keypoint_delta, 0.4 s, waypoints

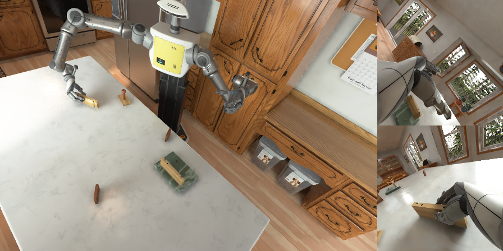R -536 995 1056, 79 57 -21, -23 -4 -97, 12, tips 17 40 135, 27 69 136, 7 67 135, -12 64 132. L 275 597 757, -97 4 -22, -22 6 97, 104, tips 9 10 133, 25 -112 135, 7 -113 135, -11 -113 131. Base. Camera 1959, 13 73 67, 98 -18 0

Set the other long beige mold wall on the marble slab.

R500498500498500488503501511t503513496i499495499m500495498r501495498 L500500500
